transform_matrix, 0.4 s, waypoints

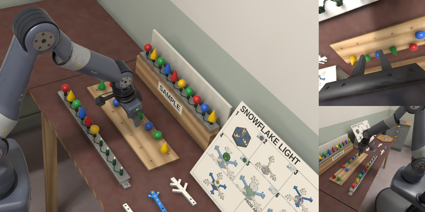R 538 110 904, 30 7 -95, -24 97 0, 36. Camera 72 -1093 2113, 31 68 -66, 94 -32 11
matrix: -0.924 -0.237 0.301 0.538 -0.225 0.972 0.074 0.110 -0.310 0.001 -0.951 0.904; gripper: 0.036

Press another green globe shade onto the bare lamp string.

matrix: -0.935 -0.157 0.318 0.624 -0.148 0.988 0.053 0.090 -0.322 0.003 -0.947 0.885
